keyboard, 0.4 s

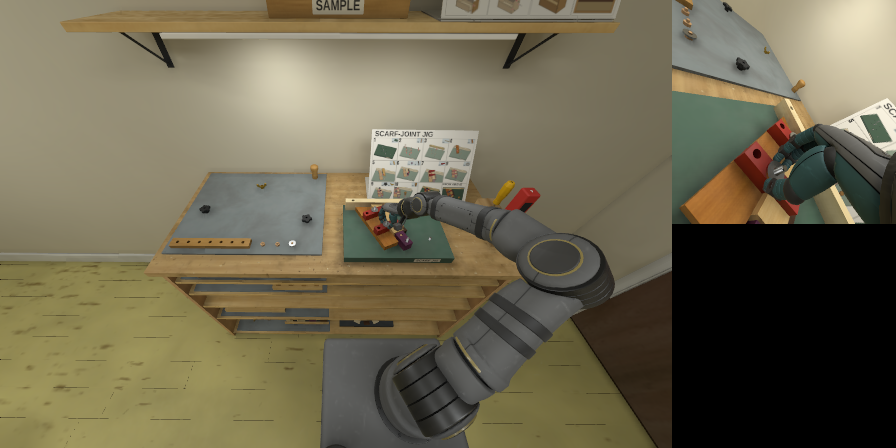R 180 597 531, 0 100 5, -49 -4 87, 19, tips 14 21 104, 20 54 105, 5 53 105. Base. Head 0 49. Camera 1544, 0 75 66, 100 0 0

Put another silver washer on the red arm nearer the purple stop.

> r1 z4 thumb 0 -8 1 index 0 5 1 middle 0 6 1
